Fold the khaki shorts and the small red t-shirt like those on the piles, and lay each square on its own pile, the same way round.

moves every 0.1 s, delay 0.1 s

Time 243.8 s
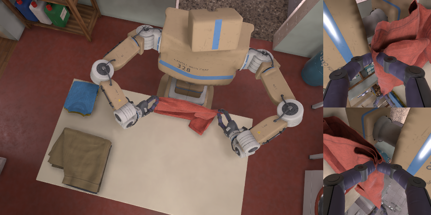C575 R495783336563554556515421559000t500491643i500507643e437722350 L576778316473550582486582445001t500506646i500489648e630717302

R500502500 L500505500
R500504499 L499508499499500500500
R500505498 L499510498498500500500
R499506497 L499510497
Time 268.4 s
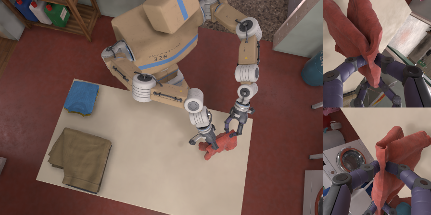C575 R559758272538582457458557570002t500499644i500518644e483704325 L581758285487573433542442430003t500502644i500482645e594707390

hold
L498499502
hold
hold
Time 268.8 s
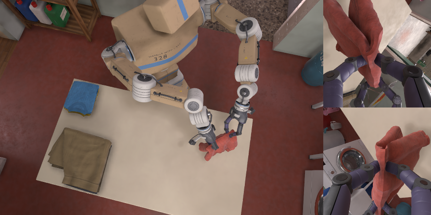C575 R559758272538582457458557570002t500499644i500518644e483704325 L581758285487573433542442430003t500502644i500482645e594707390

hold
R498499501
hold
R498499502
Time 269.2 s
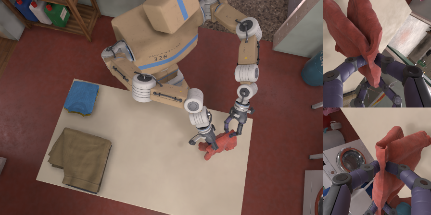C575 R559758271538582457458557570002t500499644i500518644e483704325 L581758285487573433542442430003t500502644i500482645e594707390

hold
hold
hold
hold
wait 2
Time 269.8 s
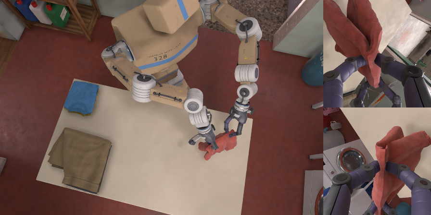C575 R559758272538582457458557570002t500499644i500518644e482704325 L581758285487573433542442430003t500502644i500482645e594707390

hold
hold
hold
hold
hold
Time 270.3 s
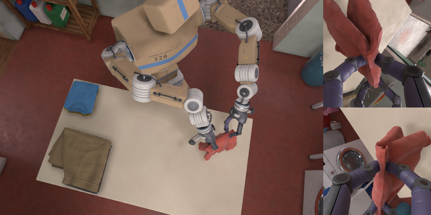C575 R559758272538582457458557570002t500499644i500518644e482704325 L581758285487573433542442430003t500502644i500482645e594707390

B498499498
B490498488
B477495472
B464493456
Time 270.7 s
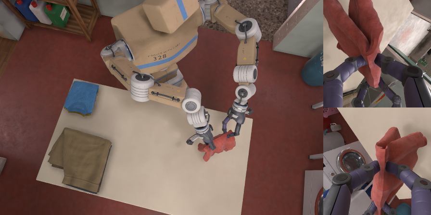C575 R554759272537582456459557571002t500499644i500518644e480704327 L577759285485573433540443428003t500501644i500482645e593707390

B454491444
B448490436
B445490432
B444490432
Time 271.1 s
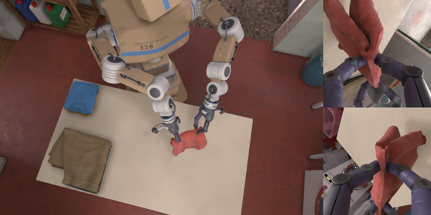C575 R514758281529581450472557577002t500499644i500518645e453703345 L538758290474573437527442423003t500501644i500482645e575706390

B449490437
B457491446
B467493460
B480496476
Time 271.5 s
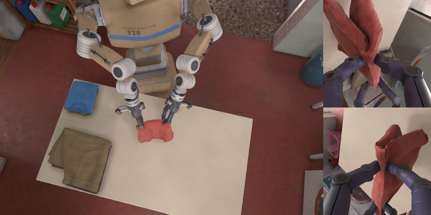C575 R475758298520581445487558581002t500499644i500518645e426704373 L501758302463573442513442419003t500501644i500482645e553707393

L503500500500500501500 B492497488
B497491488
B495479476
B490466461
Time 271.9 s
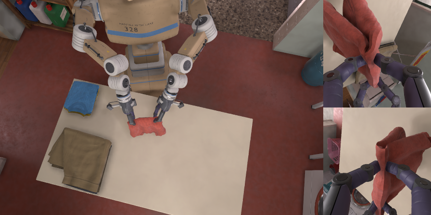C575 R462759300515582445491557582002t500499644i500518645e414704383 L488759303458572445509443418003t500501644i500482645e542707393

Li500539477 B486457449
B483450439
B482446434
B482447435
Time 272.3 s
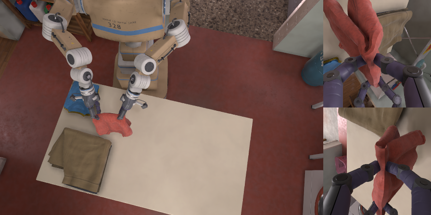C575 R411758311506581442506557582002t500499644i500518645e379703399 L436758309450572453494442418003t500501644i500482645e508707387

B484451441
B486458449
B489468461
B494480476
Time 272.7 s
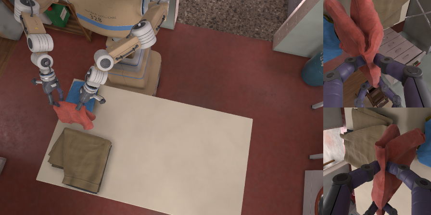C575 R369758327498581442519557580002t500499644i500518645e353704419 L395758321444573461481442420003t500501644i500482645e479707387

hold
hold
hold
hold
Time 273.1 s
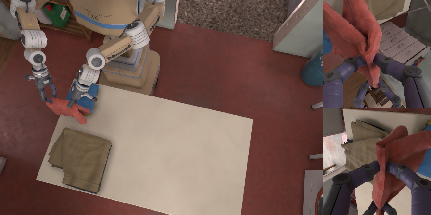C575 R367758328496582442520557580002t500499644i500518645e351704421 L392758322442572462480443421003t500501644i500482645e475707387

hold
hold
hold
hold
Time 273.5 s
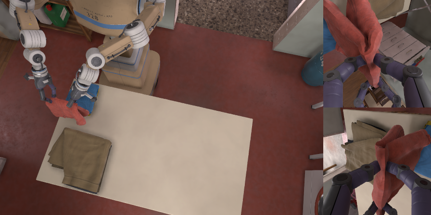C575 R366758329496582442520557579002t500499644i500518645e350704421 L391758322443572462480442421003t500501644i500482645e475707387

hold
hold
hold
hold
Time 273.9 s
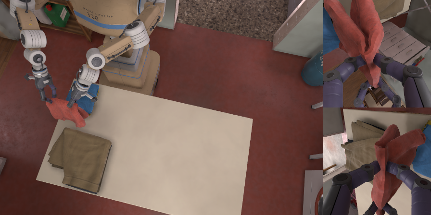C575 R366758328496582442520557580002t500499644i500518645e350704421 L391758322443572462480442421003t500501644i500482645e475707387

hold
hold
hold
hold
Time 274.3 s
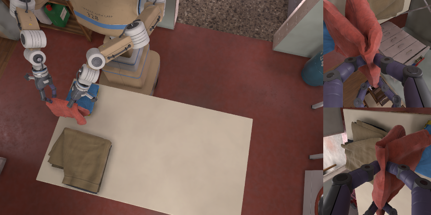C575 R366758328496582442520557580002t500499644i500518645e350704421 L391758322443572462480442421003t500501644i500482645e475707387

hold
hold
hold
hold
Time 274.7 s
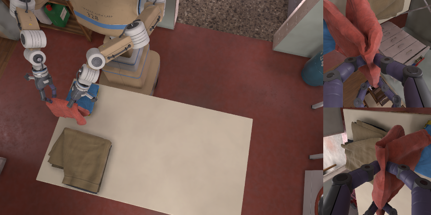C575 R366758328496582442520557580002t500499644i500518645e350704421 L391758322443572462480442421003t500501644i500482645e475707387

hold
hold
hold
hold
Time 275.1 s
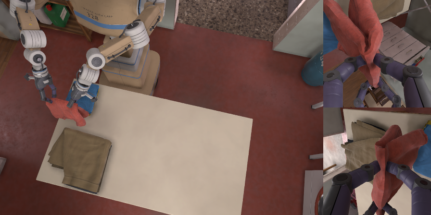C575 R366758328496582442520557580002t500499644i500518645e350704421 L391758322443572462480442421003t500501644i500482645e475707387

hold
hold
hold
hold
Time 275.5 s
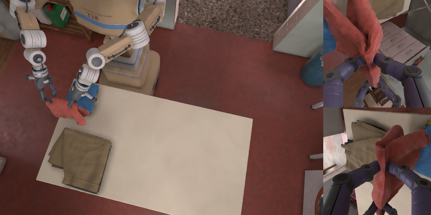C575 R366758328496582442520557580002t500499644i500518645e350704421 L391758322443572462480442421003t500501644i500482645e475707387

hold
hold
hold
hold
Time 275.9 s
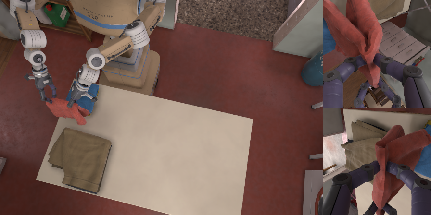C575 R366758328496582442520557580002t500499644i500518645e350704421 L391758322443572462480442421003t500501644i500482645e475707387

hold
hold
hold
hold
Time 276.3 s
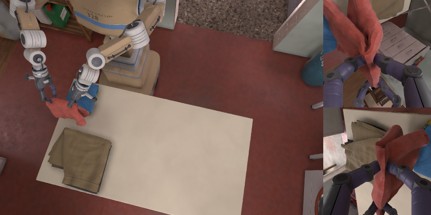C575 R366758328496582442520557580002t500499644i500518645e350704421 L391758322443572462480442421003t500501644i500482645e475707387

hold
hold
hold
hold
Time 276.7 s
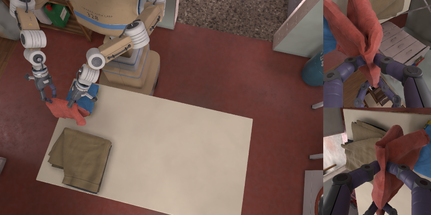C575 R366758328496582442520557580002t500499644i500518645e350704421 L391758322443572462480442421003t500501644i500482645e475707387

R500499502
R498501500 L499501500
R496504498 L497504498
R494508497 L495508497
R494511497 L495510496
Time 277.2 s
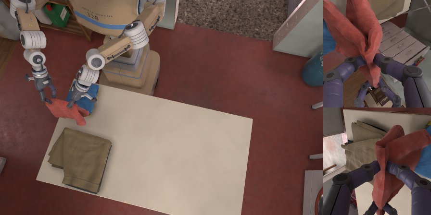C575 R365759328496582442520557580002t500499644i500518645e350704420 L391759322443572462480443421003t500501644i500482645e474708387

R495511499499499500500 L496512498
R496511502 L497512501499499501500
R498513504 L498513504
R500513506499500500500 L500512506
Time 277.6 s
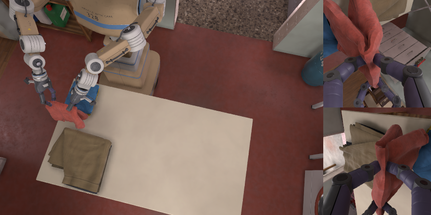C575 R363764326497581442519558579002t500499644i500518645e347707419 L388765320442572462481442421003t500501644i500482645e471712386

R501510508498500500500 L502510508498500500500
R501507510498500500500 L503507510497500500500
R503504514497500501500 L504503513497500501500
R504502516497500501500 L504502516497501501500
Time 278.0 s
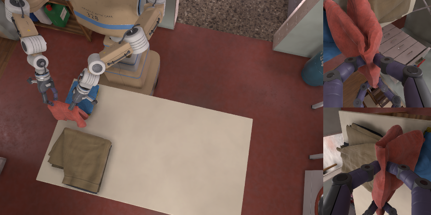C575 R363770330496580440519560578002t500499644i500518645e340708421 L389770323442571459481440422003t500501644i500482645e477712384

R504501516497500500500 L504501517
R504502516498500500500 L504502516498500500500
R503503516498500501500 L504503515497500500500
R503503515498500501500 L504503515497500501500
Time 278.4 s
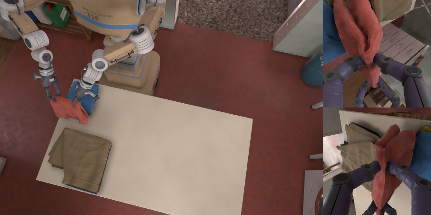C575 R365771335496577437518563575002t500499644i500518645e336708422 L390771329441569457482437424003t500501644i500482645e481711383

R504504515497500500500 L504504515497500501500
R504504514497500500500 L504504514
R504505514498501500500 L504505514498501500500
R504505514498501501500 L504505514497501500500
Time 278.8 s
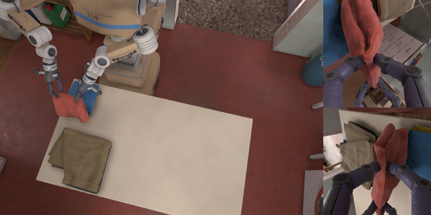C575 R366773342495574433518567572002t500499644i500518645e332708424 L392773335441566454483434427003t500501644i500482645e485711382

R504505514498500501500 L504505514497500501500
R503506514497500500500 L504506513497500501500
R503507513497500500500 L504506513
R503507513498500501500 L503506513498500500500e500500500
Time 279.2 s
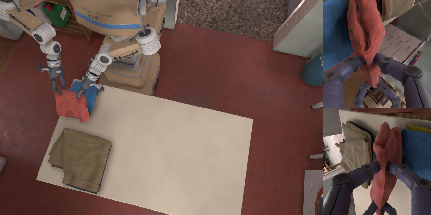C575 R368776347494571430517570570002t500499644i500518645e330709424 L394776341440563451483430430003t500501644i500482645e488712382

R504507513 L503507513498500500500
R504508513498500501500 L504508513497500500500
R503508512 L504508512
R503507512498500500500 L503508512498500501500
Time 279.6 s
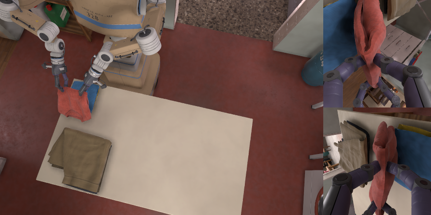C575 R369780352493570428516571568002t500499644i500518645e330709424 L395779345440562449484428432003t500501644i500482645e488712382

R503507512498500500500e503502498 L503508512498500501500
R503508512498500500500 L503508512498500500500
R503508511498500501500 L503508511498500500500
R503509511 L502509511498500500500
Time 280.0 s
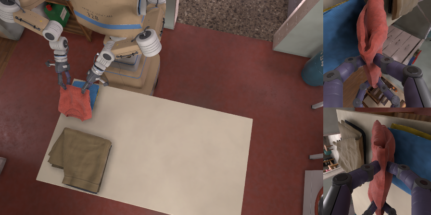C575 R371784357493567426516574566002t500499644i500518645e332710423 L396784350439559448484426434003t500501644i500482645e488714381

R503510511499500500500 L502510511
R503509511498500500500 L503509511498500500500
R503509511 L503509511
R503509511498501501500 L503509511498500501500
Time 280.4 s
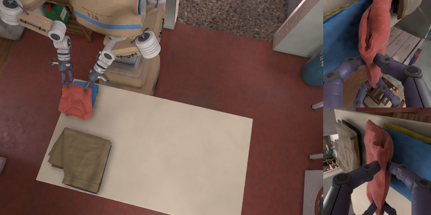C575 R372789361493565425515575564002t500499644i500518645e334713421 L397789355439558446485424436003t500501644i500482645e486717380

R503510511 L502510510
R503510511498500500500 L503510510498500500500e495506499
R503510511498500500500e510501496 L502510511
R502510510e517497496 L501510510498500500500
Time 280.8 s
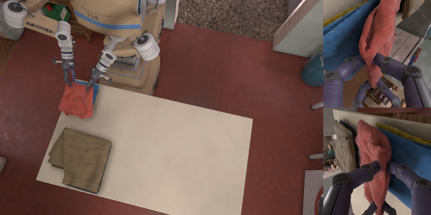C575 R373793365492563423515577562002t500499644i500518645e339714418 L398793358439556445485423438003t500501644i500482645e484720380

R502510510498500501500e516502495 L502510510
R503510510e514506495 L503510510498500501500
R503510511e515507495 L503510510
R503509510499500500500e516503496 L502508510
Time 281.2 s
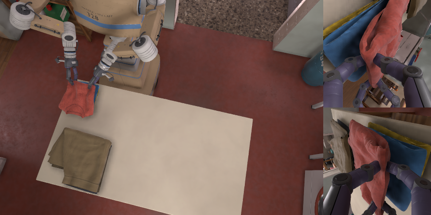C575 R374798368492562422514578560002t500499644i500518645e345715417 L399798362438555444486422439003t500501644i500482645e483723379

R502507509e515502497 L502507509
R501504508e512500499 L502505507
R501502505 L501501505
hold
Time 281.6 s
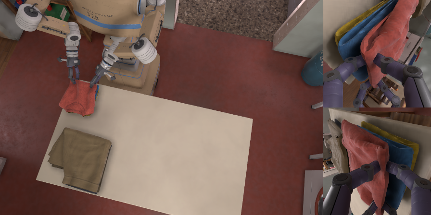C575 R375801371492561421514579560002t500499644i500518645e352715415 L400801365438554443486421440003t500501644i500482645e482726379

hold
hold
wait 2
L499498500
hold
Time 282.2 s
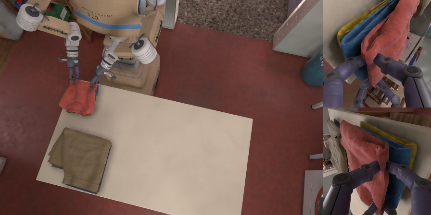C575 R375802372492561421514579560002t500499644i500518645e352715415 L400802365438554443486421440003t500501644i500482645e482726379

hold
hold
R500499503 L501499502499500500500
R500499504e505496501 L501499503
R501499504e510493502 L500499504
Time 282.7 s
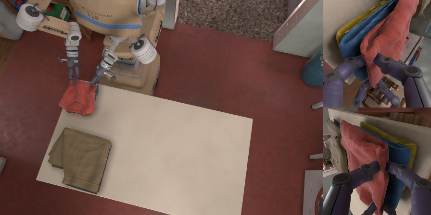C575 R375802372492561421514579560002t500499644i500518645e353714415 L400802365438554443486421440003t500501644i500482645e481726379

R501499504e508494502 L500498505
R501499505e503499500 L501499505
R500499505e502500500 L500499505
R500499504e501501500 L500499504
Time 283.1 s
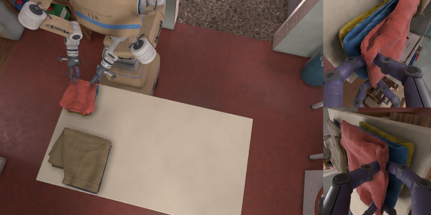C575 R375802373492561421514579560002t500499644i500518645e357713416 L400802367438554443486421440003t500501644i500482645e481727379

R501499504e499503499 L500499503499500499500
Re497502499 L500498503
hold
L500498501500500500500
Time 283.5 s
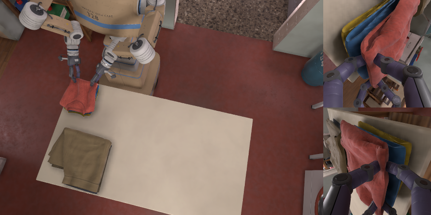C575 R375802374492561421514579560002t500499644i500518645e357713416 L400802368438554443485421441003t500501644i500482645e480727379

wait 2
Rt500525483 Lt500476484i500538478
Rt500513490i500472487 Lt500488491i500528486
Rt500488499i500495498 Lt500512500i500505498
Rt500471502i500513502 Lt500530502i500488501
